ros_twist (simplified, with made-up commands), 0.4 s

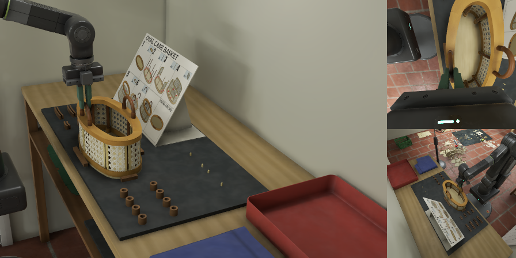R 375 -102 195, 1 -1 -100, 100 -3 1, 10. Base. Camera -58 -1510 824, 45 78 -44, 87 -49 4

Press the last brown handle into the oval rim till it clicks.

twist: {linear: {x: -0.003, y: 0.001, z: -0.023}, angular: {x: 0.00, y: 0.00, z: 0.00}}
gripper: {position: 0.000}
cmd_vel: {linear: {x: 0.000, y: 0.000}, angular: {z: 0.000}}
